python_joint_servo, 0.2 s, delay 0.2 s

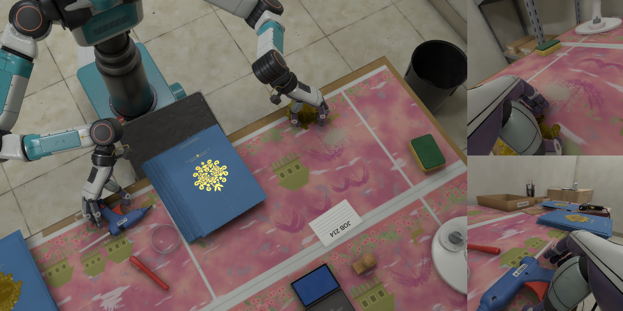R joints 71 49 -66 124 10 -110 136, 608 -241 22, 63 4 -78, 27 -95 17, 78, tips 15 -1 121, 21 92 122, 4 92 122, -13 93 119, -28 93 103. L joints 48 47 -22 111 16 -98 89, 637 366 18, 38 -10 -92, -45 -89 -9, 49, tips 15 -15 122, 21 -80 123, 4 -80 123, -12 -81 119, -28 -82 106. Torso joints 174. Camera 1123 -154 1365, -34 19 -92, 49 87 0
right.servo_j([1.236, 0.852, -1.153, 2.161, 0.181, -1.918, 2.372])
right.gripper.move(0.078)
right.move_thumb(0.015, -0.001, 0.121)
right.move_index(0.021, 0.092, 0.122)
right.move_middle(0.004, 0.092, 0.122)
right.move_ring(-0.013, 0.093, 0.119)
right.move_little(-0.028, 0.093, 0.103)
left.servo_j([0.844, 0.817, -0.378, 1.934, 0.285, -1.702, 1.558])
left.gripper.move(0.049)
left.move_thumb(0.015, -0.015, 0.122)
left.move_index(0.021, -0.080, 0.123)
left.move_middle(0.004, -0.080, 0.123)
left.move_ring(-0.012, -0.081, 0.119)
left.move_little(-0.028, -0.082, 0.106)
torso.move(0.174)

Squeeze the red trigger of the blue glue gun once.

right.servo_j([1.235, 0.850, -1.157, 2.159, 0.177, -1.918, 2.371])
right.gripper.move(0.081)
right.move_thumb(0.013, -0.005, 0.121)
right.move_index(0.020, 0.092, 0.122)
left.servo_j([0.800, 0.843, -0.348, 1.987, 0.308, -1.722, 1.570])
left.gripper.move(0.050)
left.move_ring(-0.013, -0.079, 0.119)
left.move_little(-0.028, -0.082, 0.107)
